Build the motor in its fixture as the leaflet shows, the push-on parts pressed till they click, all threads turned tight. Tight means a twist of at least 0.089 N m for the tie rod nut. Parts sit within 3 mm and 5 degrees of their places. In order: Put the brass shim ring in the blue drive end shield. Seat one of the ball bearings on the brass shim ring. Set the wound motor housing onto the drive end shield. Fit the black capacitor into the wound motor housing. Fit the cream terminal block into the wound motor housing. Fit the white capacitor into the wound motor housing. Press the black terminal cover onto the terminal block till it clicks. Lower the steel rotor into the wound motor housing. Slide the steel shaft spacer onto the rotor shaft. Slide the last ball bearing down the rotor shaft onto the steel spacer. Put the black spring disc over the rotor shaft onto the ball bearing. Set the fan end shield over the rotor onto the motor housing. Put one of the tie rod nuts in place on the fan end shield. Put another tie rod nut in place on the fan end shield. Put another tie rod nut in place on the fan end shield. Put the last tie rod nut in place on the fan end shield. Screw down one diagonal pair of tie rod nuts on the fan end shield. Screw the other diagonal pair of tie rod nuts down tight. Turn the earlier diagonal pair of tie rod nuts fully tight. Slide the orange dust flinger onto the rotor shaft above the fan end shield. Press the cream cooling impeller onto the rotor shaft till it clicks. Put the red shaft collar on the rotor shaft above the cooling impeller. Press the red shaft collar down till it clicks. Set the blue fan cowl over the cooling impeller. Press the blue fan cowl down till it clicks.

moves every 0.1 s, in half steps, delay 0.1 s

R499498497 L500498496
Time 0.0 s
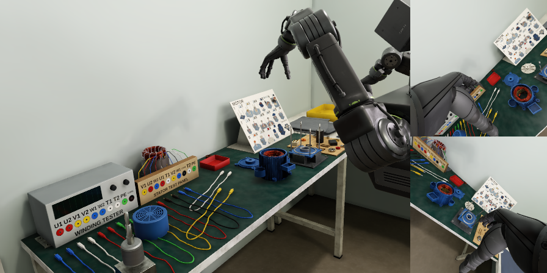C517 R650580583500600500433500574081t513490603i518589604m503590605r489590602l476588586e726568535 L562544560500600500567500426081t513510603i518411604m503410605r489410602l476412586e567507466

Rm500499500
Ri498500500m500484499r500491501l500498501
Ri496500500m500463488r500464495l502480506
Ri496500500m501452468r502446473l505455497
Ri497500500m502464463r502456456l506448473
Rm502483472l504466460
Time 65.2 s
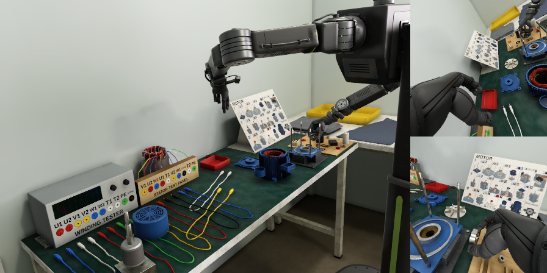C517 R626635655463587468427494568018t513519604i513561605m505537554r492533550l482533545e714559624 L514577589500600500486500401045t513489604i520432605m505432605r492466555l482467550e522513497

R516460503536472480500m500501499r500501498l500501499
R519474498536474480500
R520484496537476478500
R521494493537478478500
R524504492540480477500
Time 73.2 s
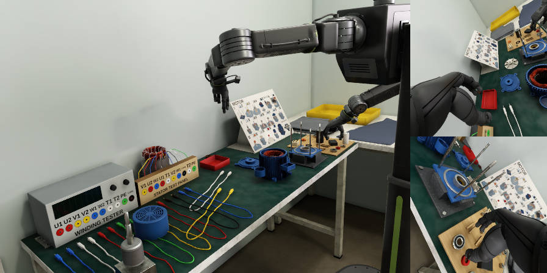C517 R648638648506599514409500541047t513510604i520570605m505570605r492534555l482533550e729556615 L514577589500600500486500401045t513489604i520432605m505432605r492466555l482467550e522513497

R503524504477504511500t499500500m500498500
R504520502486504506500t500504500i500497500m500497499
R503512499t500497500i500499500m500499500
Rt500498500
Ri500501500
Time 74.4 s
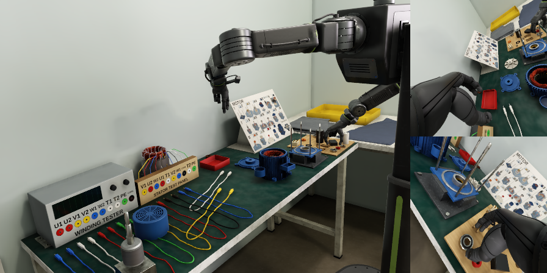C517 R649645649500600500410500543045t512511604i520568605m505569605r492534555l482533550e726555619 L514577589500600500486500401045t513489604i520432605m505432605r492466555l482467550e522513497

R501540498
R501530498
R501518498
hold
hold
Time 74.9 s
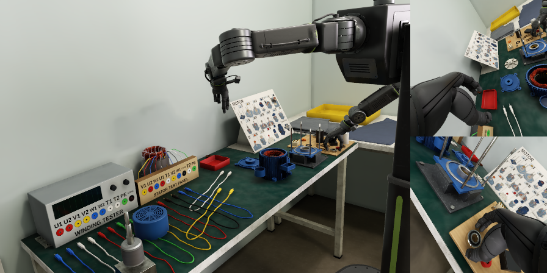C517 R648652648500600500409500542045t512511604i520568605m505569605r492534555l482533550e722559618 L514577589500600500486500401045t513489604i520432605m505432605r492466555l482467550e522513497

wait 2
R501500498t500505500i500495500m500495500
hold
Rt500505500i500495500m500495500
Rt500504500i500495500m500495500
Rt500504500i500495500m500495500
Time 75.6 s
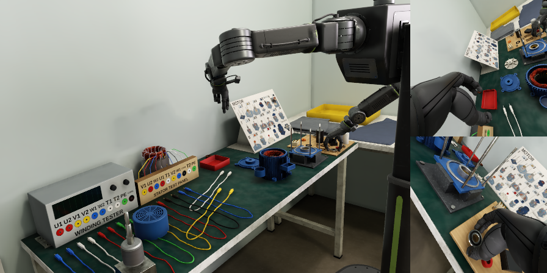C517 R648652648500600500409500542036t512515604i520564605m505564605r492534555l482533550e722560618 L514577589500600500486500401045t513489604i520432605m505432605r492466555l482467550e522513497

Rt500504500i500495500m500495500
Rt500501500i500499500m500499500
Rt501506499i500498500m500497499r500500499l500500499
Rt501512497i499496499m500495498r500500497l500500498
Rt501516496i499493498m500493497
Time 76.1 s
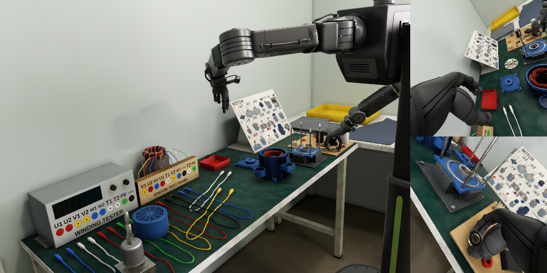C517 R648652648500600500409500542031t513517605i520560606m505560606r492534555l482533550e722560618 L514577589500600500486500401045t513489604i520432605m505432605r492466555l482467550e522513497

R503488499t501514497l501500498
R503470499t501515497i499492499m500492498r500500498l501500498
R498444499500502500500i499492499r500500498
R492418498500504500500r500500498l500500498
R481396497500508500500i499492498r500500498l500500498
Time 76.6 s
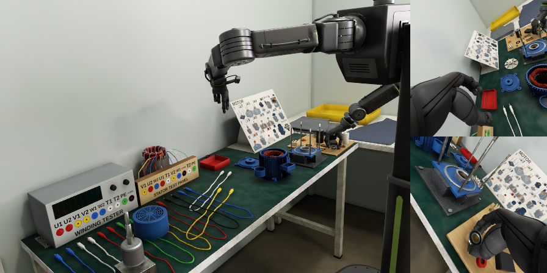C517 R648647648500600500410500543029t513518604i520560606m505560605r492534551l483533547e724558618 L514577589500600500486500401045t513489604i520432605m505432605r492466555l482467550e522513497

R470380498500512500500
R459372493500514500500r499500498l500501498e516466517
R448372488500516500500
R440376482499518502500
R433380474499518502500r500501499l500501499
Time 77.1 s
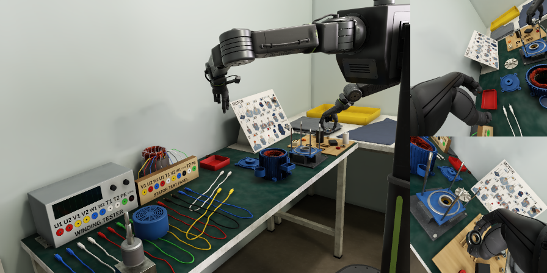C517 R640622647500600500414500551029t513518604i520559605m505559605r492534549l482534544e729551621 L514577589500600500486500401045t513489604i520432605m505432605r492466555l482467550e522513497

R425388466499520502500
R416400459500520500500
R411422454500522500500
R407452453502524501500r500501499
R412490453500528500500
